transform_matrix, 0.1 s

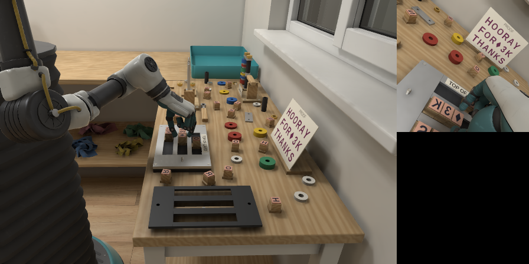R 302 -402 50, 0 0 -100, 47 -88 0, 15, tips 15 26 125, 15 68 126, 7 43 69, -10 41 62, -22 39 56. Base. Camera -384 -811 473, 79 41 -46, 47 -88 2
matrix: 0.880 0.474 -0.001 0.302 0.474 -0.880 -0.004 -0.402 -0.003 0.003 -1.000 0.050; gripper: 0.015; thumb: 0.015 0.026 0.125; index: 0.015 0.068 0.126; middle: 0.007 0.043 0.069; ring: -0.010 0.041 0.062; little: -0.022 0.039 0.056
base: 0.000 0.000 0.000

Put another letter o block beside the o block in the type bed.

matrix: 0.805 0.594 0.001 0.321 0.594 -0.805 -0.003 -0.411 -0.001 0.003 -1.000 0.067; middle: 0.007 0.042 0.072; ring: -0.010 0.041 0.063; little: -0.021 0.039 0.058
